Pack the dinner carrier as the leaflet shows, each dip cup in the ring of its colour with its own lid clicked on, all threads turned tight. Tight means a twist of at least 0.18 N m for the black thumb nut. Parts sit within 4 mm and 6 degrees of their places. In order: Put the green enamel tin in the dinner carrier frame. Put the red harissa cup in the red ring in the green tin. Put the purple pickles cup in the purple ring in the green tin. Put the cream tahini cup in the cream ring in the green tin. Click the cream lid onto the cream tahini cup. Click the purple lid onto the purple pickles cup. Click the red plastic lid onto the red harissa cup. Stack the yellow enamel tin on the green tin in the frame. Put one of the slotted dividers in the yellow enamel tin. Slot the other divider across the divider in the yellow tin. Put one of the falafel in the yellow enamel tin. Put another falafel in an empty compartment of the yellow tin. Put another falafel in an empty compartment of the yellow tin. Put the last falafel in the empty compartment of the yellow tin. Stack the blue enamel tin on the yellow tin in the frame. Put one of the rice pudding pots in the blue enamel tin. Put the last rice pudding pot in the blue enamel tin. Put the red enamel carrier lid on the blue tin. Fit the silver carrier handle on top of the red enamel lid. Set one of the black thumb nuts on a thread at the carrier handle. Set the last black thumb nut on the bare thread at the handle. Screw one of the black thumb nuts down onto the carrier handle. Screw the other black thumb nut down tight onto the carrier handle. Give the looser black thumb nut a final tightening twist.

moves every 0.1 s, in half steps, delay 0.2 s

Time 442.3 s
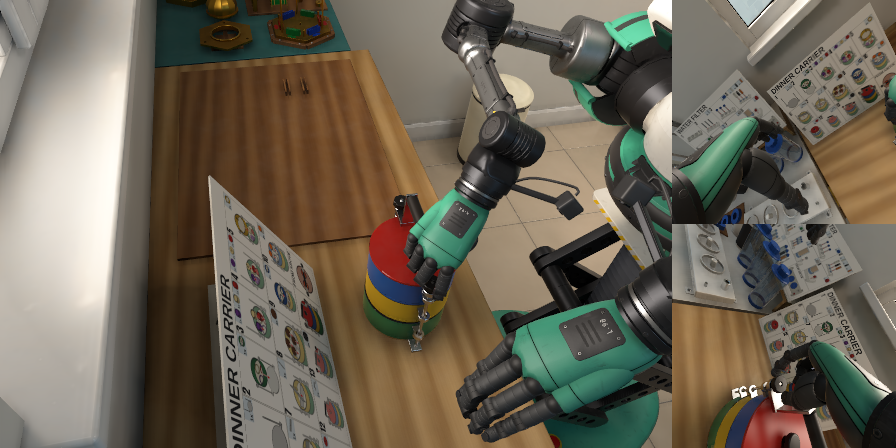C548 R540655362487599509442500419002t500535624i530559625m507544570r491540563l478539557e562611464 L549624308501600499598499518096t515512623i521394624m504394625r487393622l472396602e636626285

Rt510506499i494494497
Rt511506498i493494497
Rt512506498i493493497
Rt513507497i493493497
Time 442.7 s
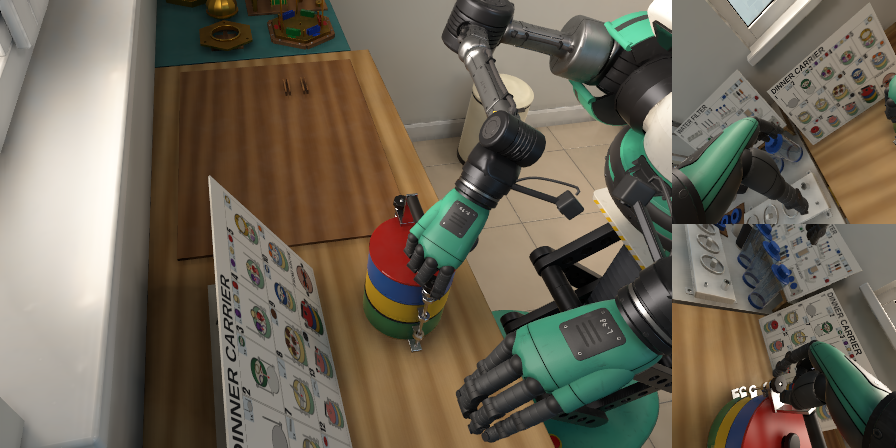C548 R540655362487599509442499419004t502533625i527561626m507544570r491540563l478539557e562611464 L549624308501600500598499518096t515512623i521394624m504394625r487393622l472396602e636626285

Rt512508497i494491497
Rt510510497i495490497
hold
Rt503498500i498501500
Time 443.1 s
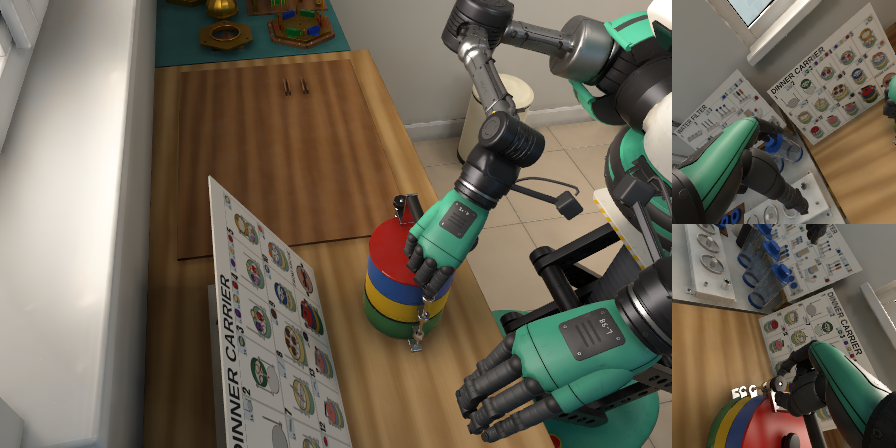C548 R539655362487599509442500419010t511530624i519565626m507544570r491540563l478539557e562611464 L549624308501600499598499518096t515512623i521394624m504394625r487393622l472396602e636626285

Rt502495500i499504500
Rt500495500
Rt495497500i505502499
Rt488502500i512498500
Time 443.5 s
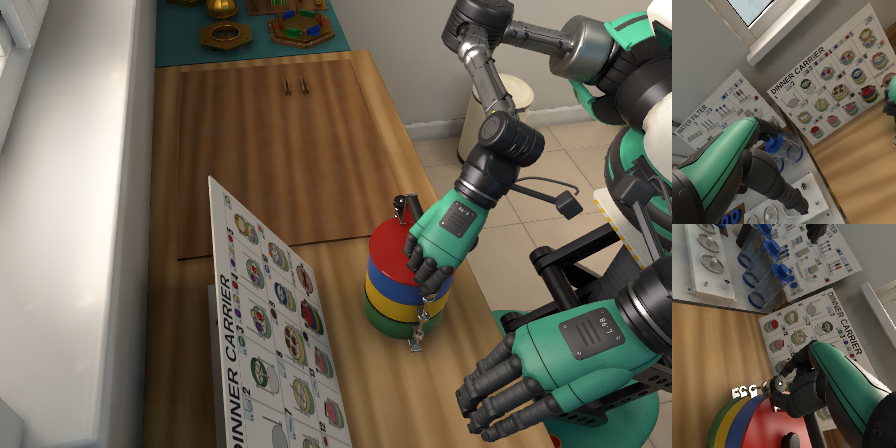C548 R539655362487599509442500419013t516528624i515567626m507544570r491540563l478539557e562611464 L549624308501600499598499518096t515512623i521394624m504394625r487393622l472396602e636626285

Rt484506500i516494500
Rt487509500i512492500
Rt495509500i504492499
Rt504510499i497491498
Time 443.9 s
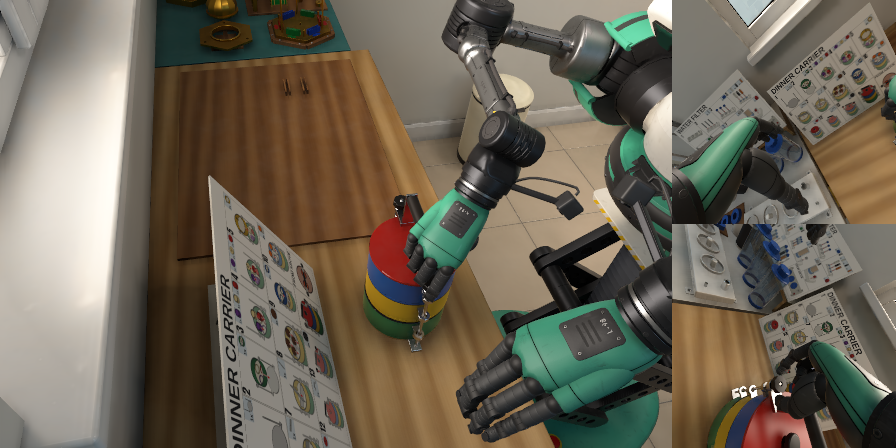C548 R540655362487599509442499419014t505527624i526567626m507544570r491540563l478539557e562611464 L549624308501600499598499518096t515512623i521394624m504394625r487393622l472396602e636626285

Rt508510499i494490498
Rt509506500
Ri495494498
Rt509505499
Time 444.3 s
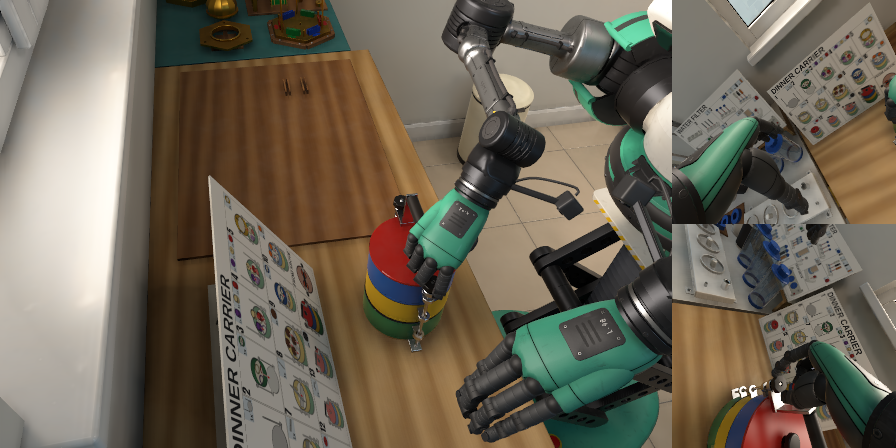C548 R540655362487599509442500419001t501536624i529558625m507544570r491540563l478539557e562611464 L549624308501600499598499518096t515512623i521394624m504394625r487393622l472396602e636626285

Rt510505498i494495497
Rt511505498i493494497
Rt512506498i493494497
Rt511507498i493493497
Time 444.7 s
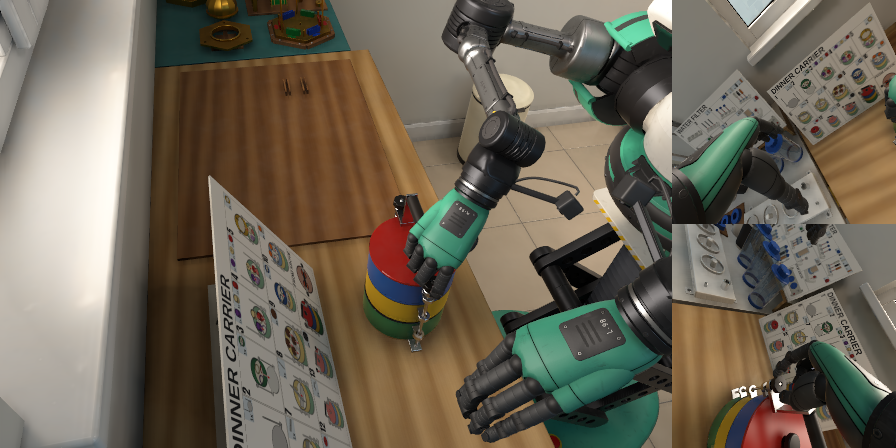C548 R540655362487599509442499419003t503534625i527560626m507544570r491540563l478539557e562611464 L549624308501600499598499518096t515512623i521394624m504394625r487393622l472396602e636626285

Rt511509497i495491497
hold
Rt505499500i497500500
Rt503496500i498503500
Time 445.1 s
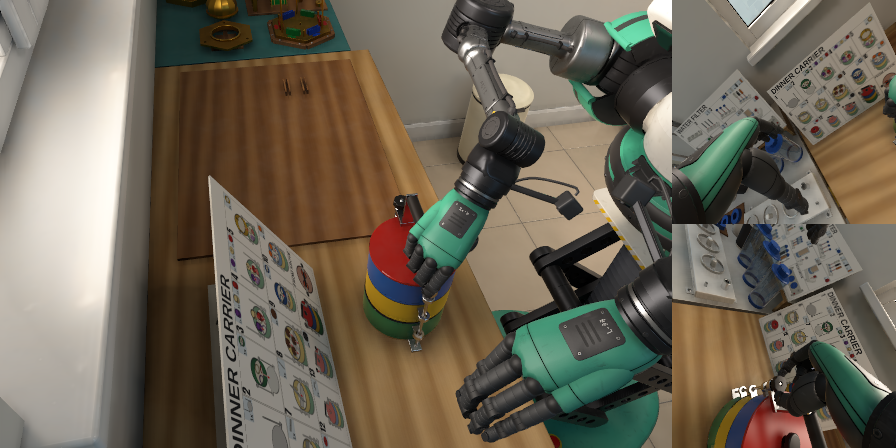C548 R539655362487599509442500419009t511530624i519564626m507544570r491540563l478539557e562611464 L549624308501600499598499518096t515512623i521394624m504394625r487393622l472396602e636626285

Rt502495500i498504500
Rt498496500i503503500
Rt490500500i509501500
Rt485505500i515496500
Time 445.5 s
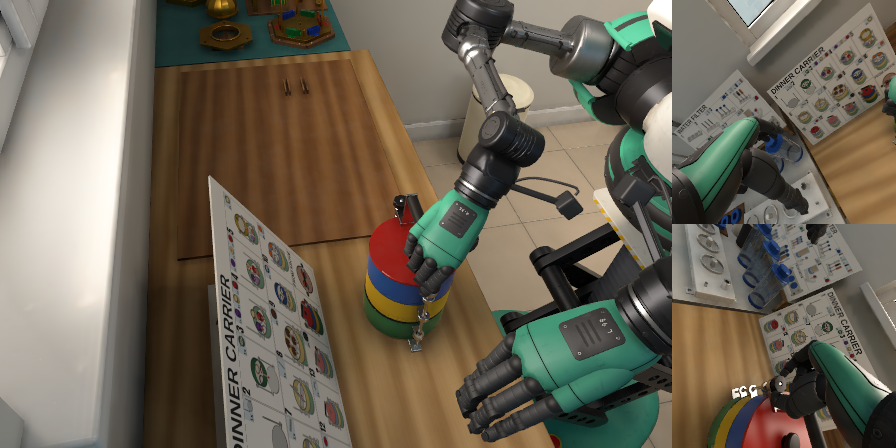C548 R540655362487599509442500419014t516526624i515567626m507544570r491540563l478539557e562611464 L549624308501600499598499518096t515512623i521394624m504394625r487393622l472396602e636626285

Rt484508500i514493500
Rt492509500i508492499
Rt501509500i500491499
Rt508511499i495489498
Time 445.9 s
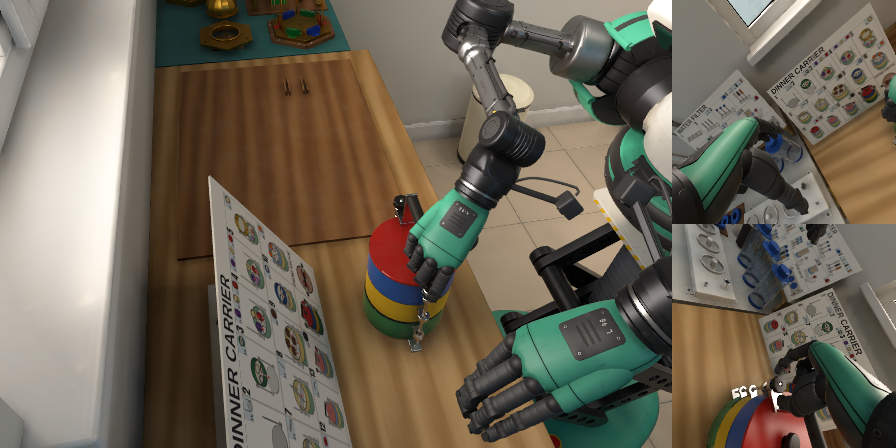C548 R540655362487599509442499419013t504527625i527567626m507544570r491540563l478539557e562611464 L549624308501600499598499518096t515512623i521394624m504394625r487393622l472396602e636626285

Rt509510499i494490498
Rt509505500i495493498
Rt509505499i495494497
Rt510505499i494494497
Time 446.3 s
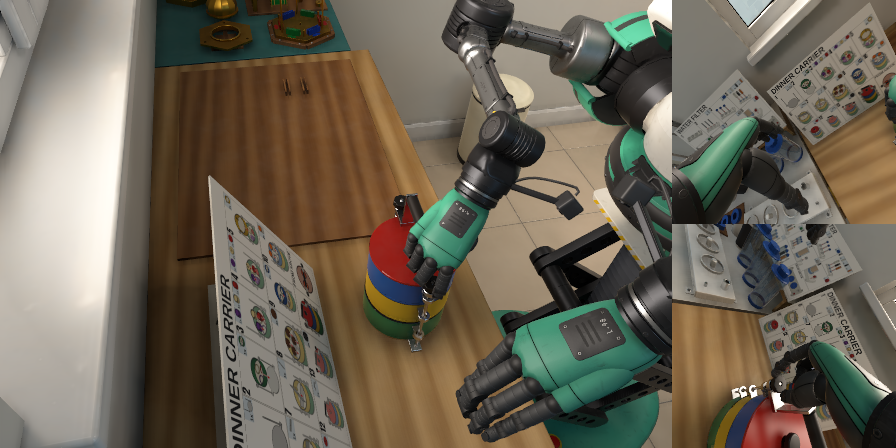C548 R539655362487599509442499419001t502536625i530558626m507544570r491540563l478539557e562611464 L549624308501600499598499518096t515512623i521394624m504394625r487393622l472396602e636626285

Rt510505498i493494497
Rt511506498i492494497
Rt512507497i493493497
Rt512508497i494492497
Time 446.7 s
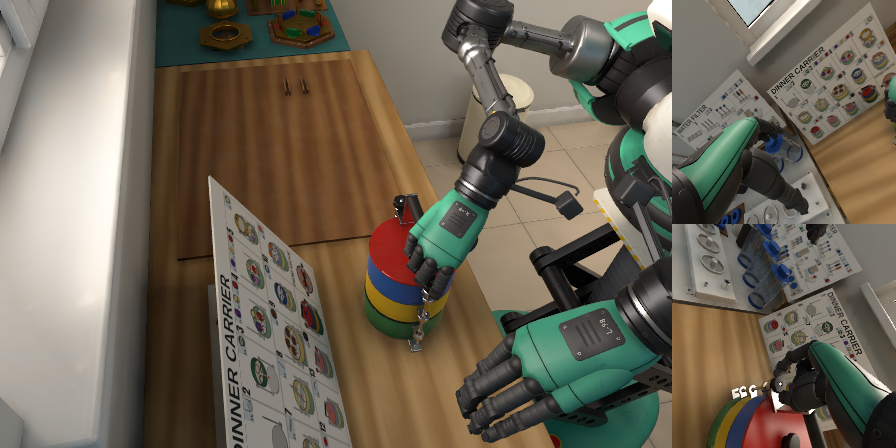C548 R539655362487599509442499419005t504533625i526561626m507544570r491540563l478539557e562611464 L549624308501600500598499518096t515512623i521394624m504394625r487393622l472396602e636626285

Ri496491497
Rt509510498
Rt504498500i498502500
Rt503496500i498504500
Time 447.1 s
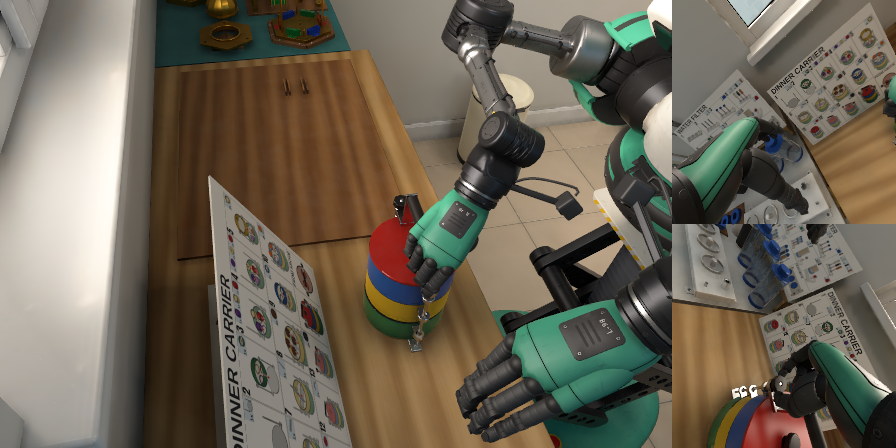C548 R539655362487599509442500419011t513529624i517565626m507544570r491540563l478539557e562611464 L549624308501600499598499518096t515512623i521394624m504394625r487393622l472396602e636626285

Rt500496500i500504500
Rt493498500i506502500
Rt486502500i513498500
Rt484507500i516493500
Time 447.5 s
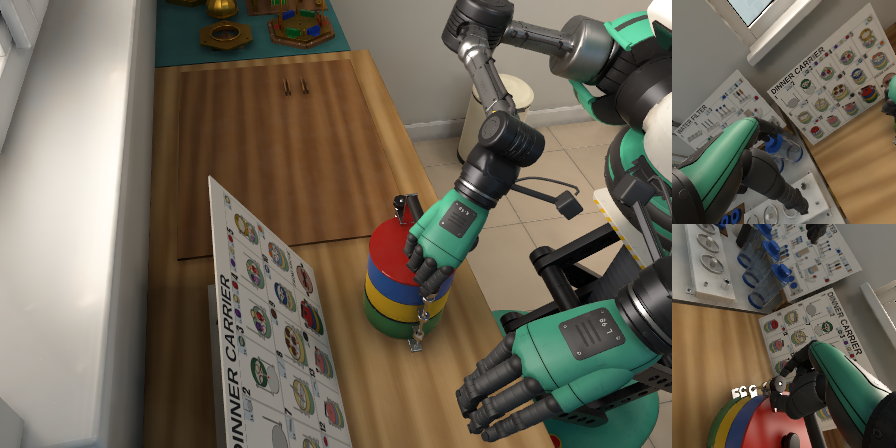C548 R539655362487599509442500419015t516526624i515568626m507544570r491540563l478539557e562611464 L549624308501600499598499518096t515512623i521394624m504394625r487393622l472396602e636626285

Rt489509500i511492500
Rt498509500i503491499
Rt505510499i496490498
Rt508510499i493489497
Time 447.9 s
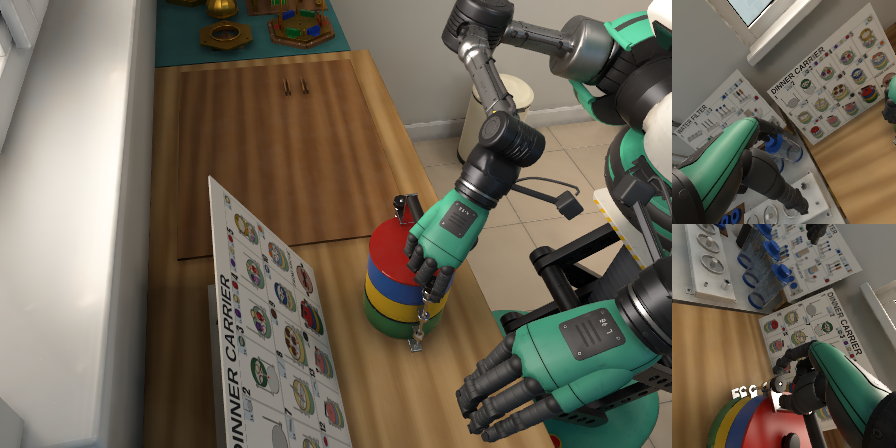C548 R540655362487599509442499419011t501528625i530565626m507544570r491540563l478539557e562611464 L549624308501600499598499518096t515512623i521394624m504394625r487393622l472396602e636626285

Rt509506500i495493498
R500500500i495493498
Rt509506499i494494498
Rt510506498i493494497
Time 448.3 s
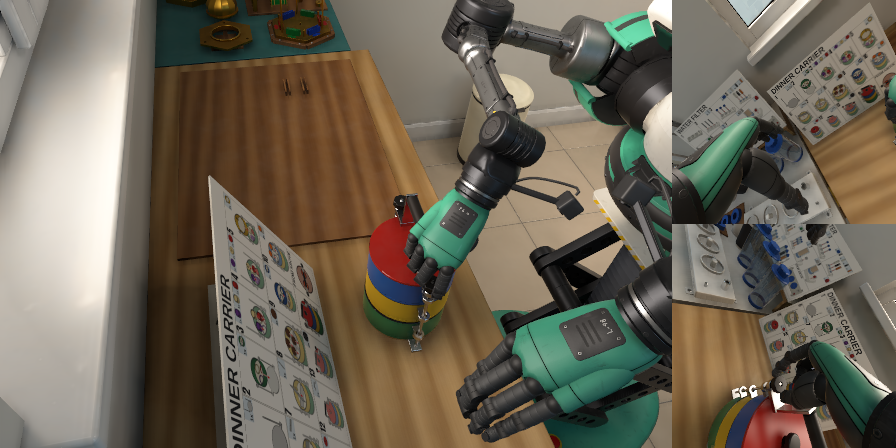C548 R540655362487599509442499419002t501534625i529559626m507544570r491540563l478539557e562611464 L549624308501600499598499518096t515512623i521394624m504394625r487393622l472396602e636626285

Rt512506498i493494497
Rt512507498i493493497
Rt513508497i494492497
Ri495491497
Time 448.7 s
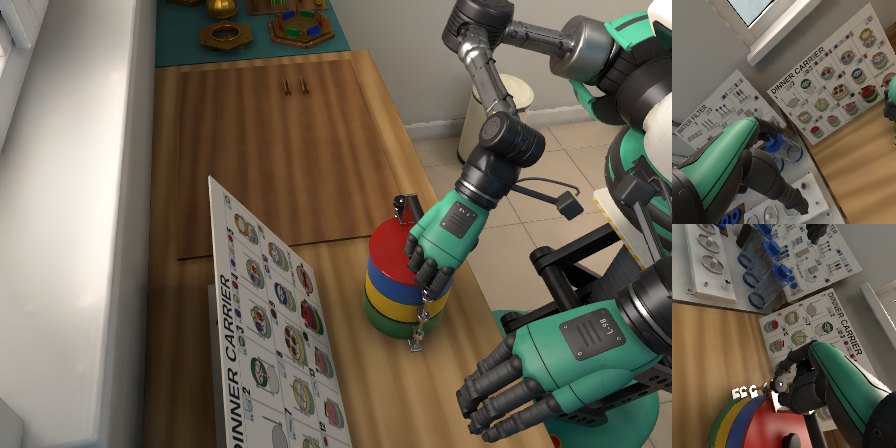C548 R540655362487599509442500419008t506531625i523563626m507544570r491540563l478539557e562611464 L549624308501600500598499518096t515512623i521394624m504394625r487393622l472396602e636626285

Rt509510497i497490497
Rt504499500i497500500
Rt502496500i498504500
Rt501495500
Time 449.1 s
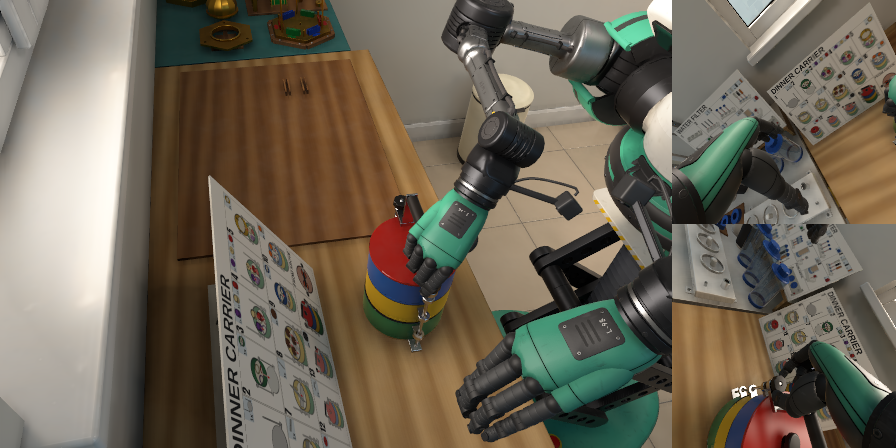C548 R539655362487599509442500419010t515529624i516565626m507544570r491540563l478539557e562611464 L549624308501600499598499518096t515512623i521394624m504394625r487393622l472396602e636626285

Rt496497500i504503500
Rt489501500i511499500
Rt484506500i515495500
Rt486508500i514492500
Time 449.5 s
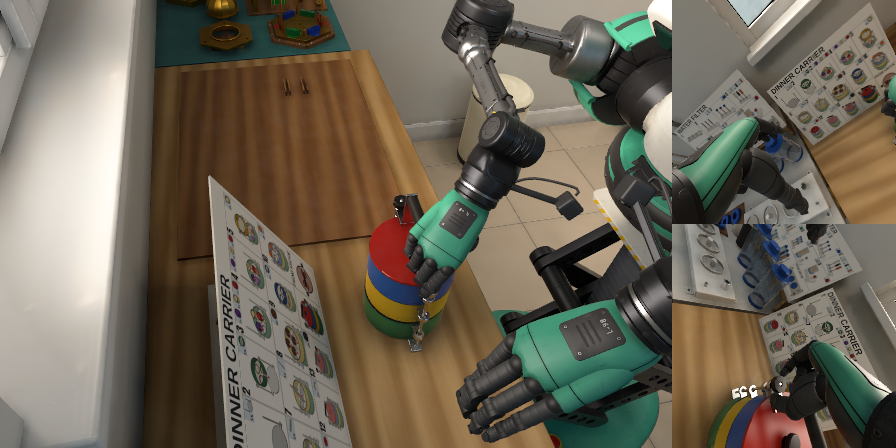C548 R540655362487599509442500419017t514525624i517569626m507544570r491540563l478539557e562611464 L549624308501600499598499518096t515512623i521394624m504394625r487393622l472396602e636626285

Rt494509500i506492499
Rt502510499i498491498
Rt508511499i494489497
Rt509506500i494492498
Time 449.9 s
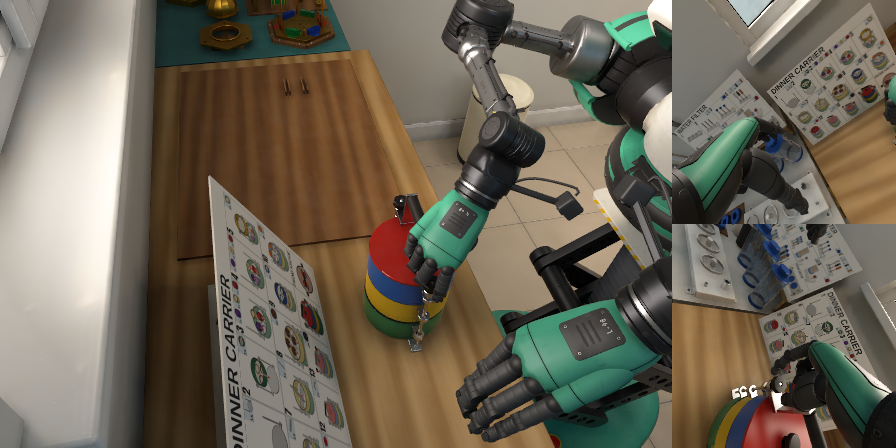C548 R540655362487599509442499419004t499533625i532561626m507544570r491540563l478539557e562611464 L549624308501600499598499518096t515512623i521394624m504394625r487393622l472396602e636626285

Rt509505500
Ri495494498
Rt510505499i495494498
Rt511506498i494494497
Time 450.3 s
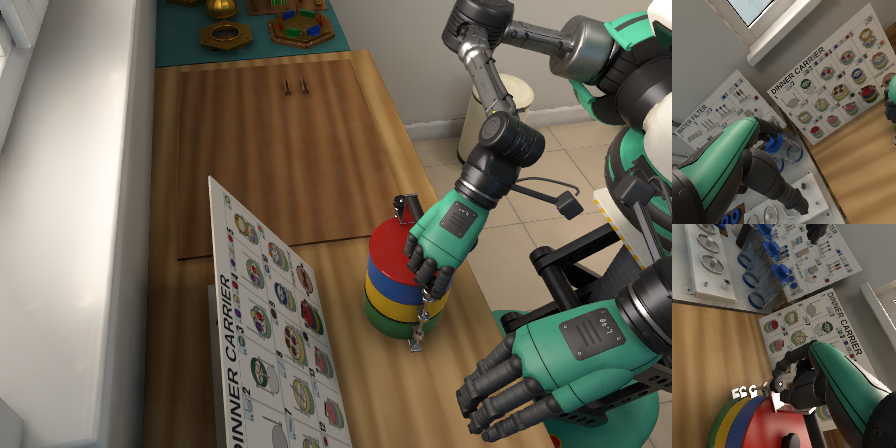C548 R540655362487599509442499419002t502535625i528559626m507544570r491540563l478539557e562611464 L549624308501600499598499518096t515512623i521394624m504394625r487393622l472396602e636626285

Rt512506497i493494497
Rt512507497i493493497
Rt511508497i494492497
Rt510509498i496491498
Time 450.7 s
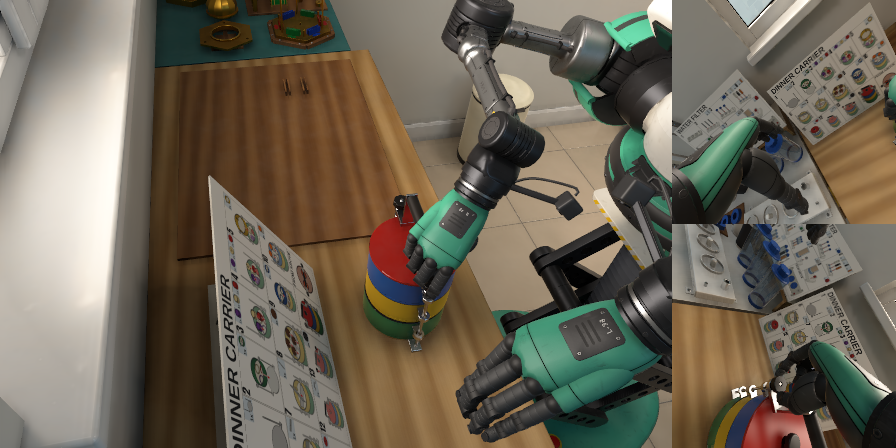C548 R539655362487599509442500419008t508531624i522563626m507544570r491540563l478539557e562611464 L549624308501600499598499518096t515512623i521394624m504394625r487393622l472396602e636626285

Rt505500500i496501500
Rt503497500i498503500
Rt502495500i499504499
Rt499496500i502503500
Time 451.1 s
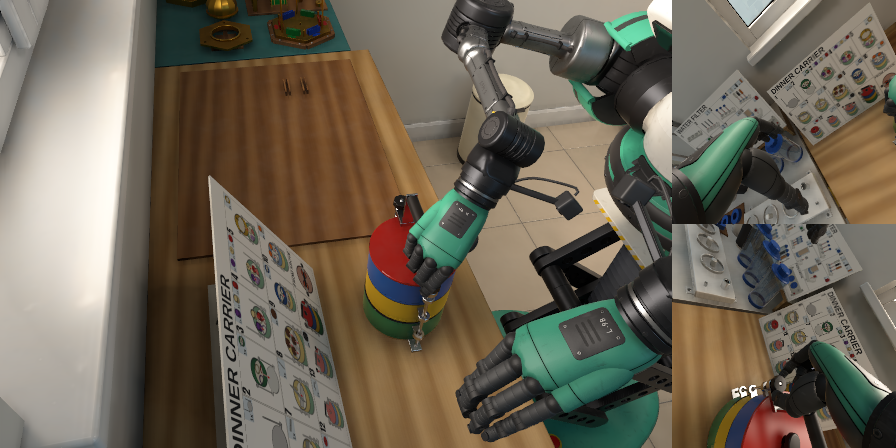C548 R539655362487599509442500419011t515529624i516565626m507544570r491540563l478539557e562611464 L549624308501600499598499518096t515512623i521394624m504394625r487393622l472396602e636626285

Rt492499500i508501500
Rt485504500i513497500
Rt484508500i515493500
Rt490509500i509492500
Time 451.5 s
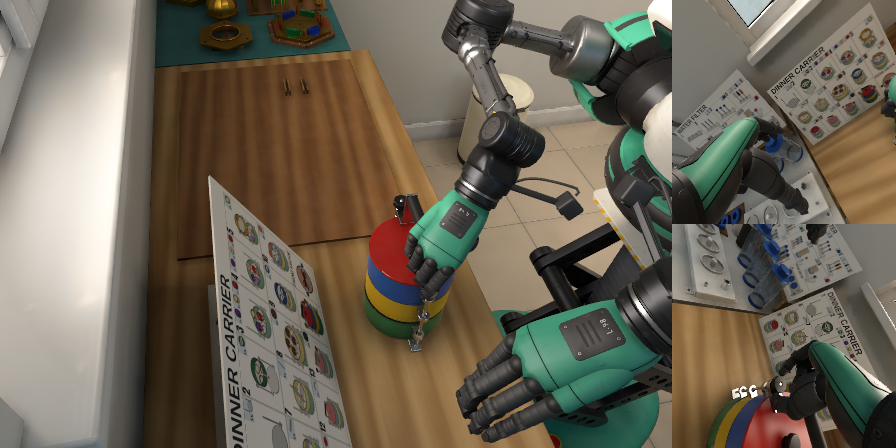C548 R540655362487599509442500419017t512525624i520568626m507544570r491540563l478539557e562611464 L549624308501600499598499518096t515512623i521394624m504394625r487393622l472396602e636626285

Rt499509500i501491499
Rt506510499i495490498
Rt509510499i494490497
Rt509506500i495493498
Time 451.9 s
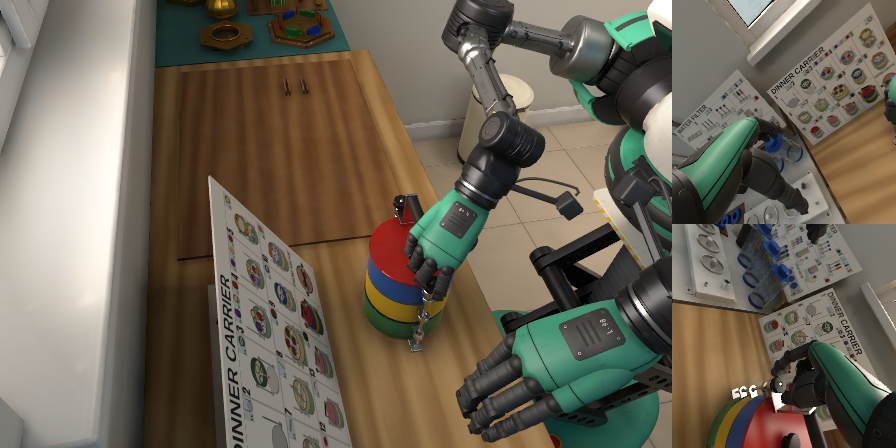C548 R540655362487599509442500419002t500535625i530559626m507544570r491540563l478539557e562611464 L549624308501600499598499518096t515512623i521394624m504394625r487393622l472396602e636626285

Ri495494498
Rt510505499i495494498
Rt511505498i494494497
Rt512506498i493494497
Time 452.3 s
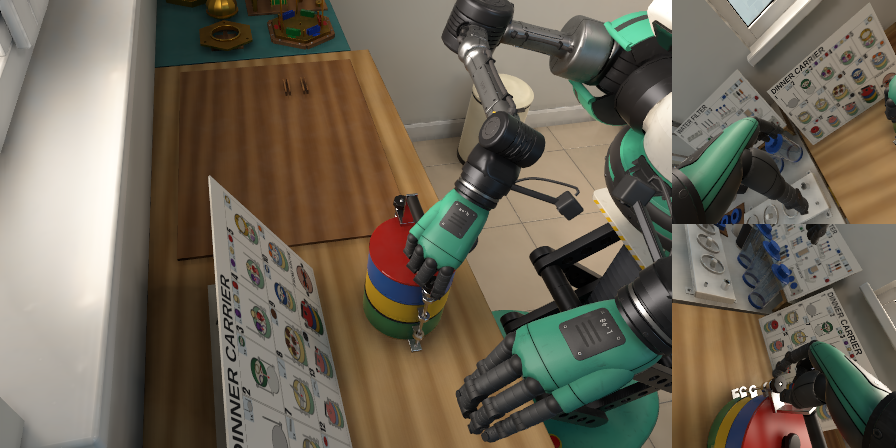C548 R540655362487599509442499419003t502534625i527560626m507544570r491540563l478539557e562611464 L549624308501600499598499518096t515512623i521394624m504394625r487393622l472396602e636626285

Rt512507498i493493497
Rt512508497i494492497
Rt511509497i495491497
hold
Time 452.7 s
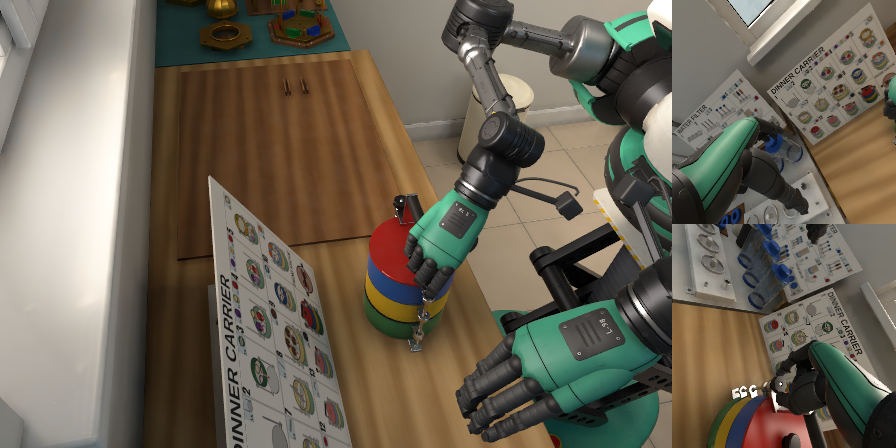C548 R539655362487599509442500419009t509530625i520564626m507544570r491540563l478539557e562611464 L549624308501600499598499518096t515512623i521394624m504394625r487393622l472396602e636626285

Rt505499500i497501500
Rt503496500i498504500
Rt502496500i500504500
Rt495498500i505503500
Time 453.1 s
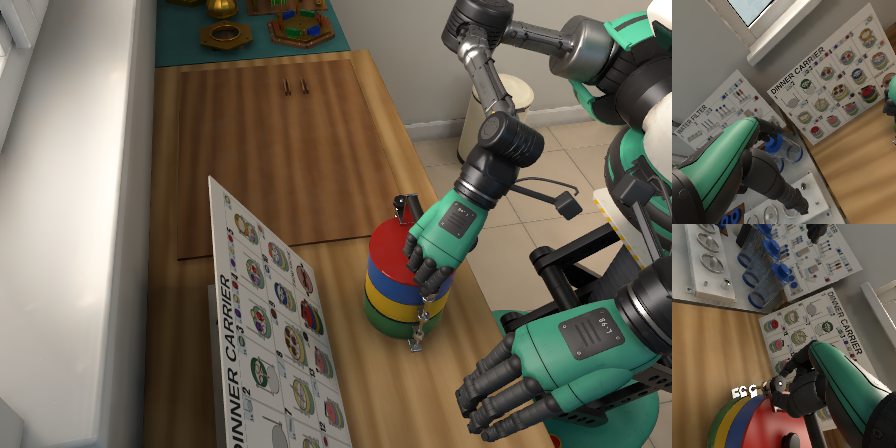C548 R539655362487599509442500419013t515528625i515566626m507544570r491540563l478539557e562611464 L549624308501600499598499518096t515512623i521394624m504394625r487393622l472396602e636626285

Rt487502500i512499500
Rt483506500i515494500
Rt487509500i512492500
Rt496509500i505491499
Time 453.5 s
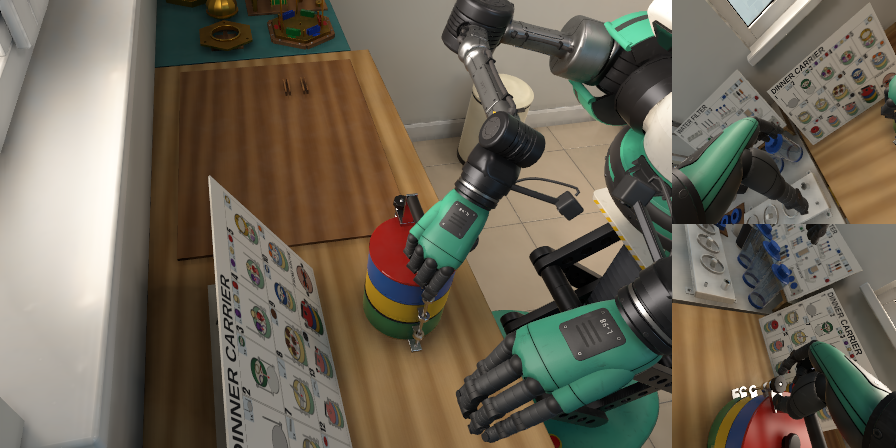C548 R540655362487599509442499419016t508526625i523568626m507544570r491540563l478539557e562611464 L549624308501600499598499518096t515512623i521394624m504394625r487393622l472396602e636626285

Rt504510499i497490498
Rt509511498i494489497
Rt509506499i494493498
Rt509506500
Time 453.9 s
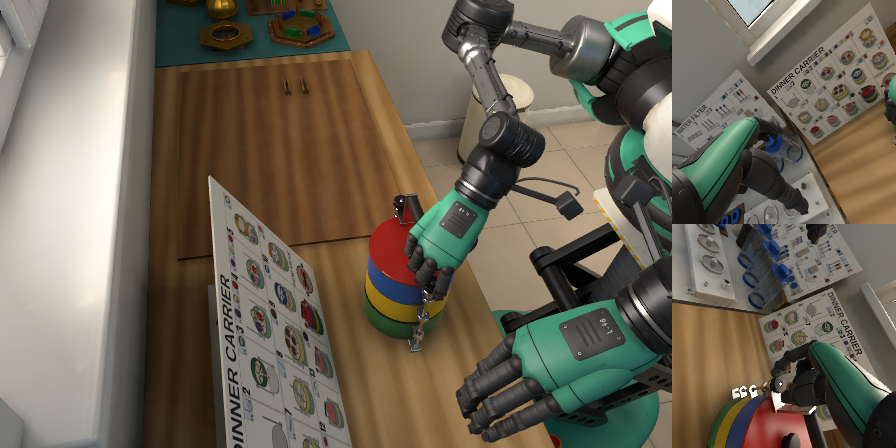C548 R540655362487599509442500419002t500534625i531559626m507544570r491540563l478539557e562611464 L549624308501600499598499518096t515512623i521394624m504394625r487393622l472396602e636626285

Rt510506500i495494498
Rt510506499i494494497
Rt512506498i493494497
Rt513507498i493493497
